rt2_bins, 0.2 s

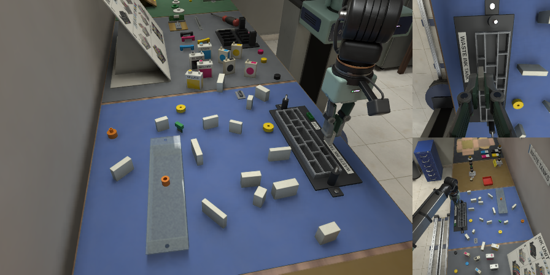R 680 -400 85, 0 0 -100, 1 -100 0, 7. Base. Camera 1093 -734 480, -74 11 -66, 17 98 -2

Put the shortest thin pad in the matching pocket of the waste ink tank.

0 128 128 123 128 128 128 241 128 128 128
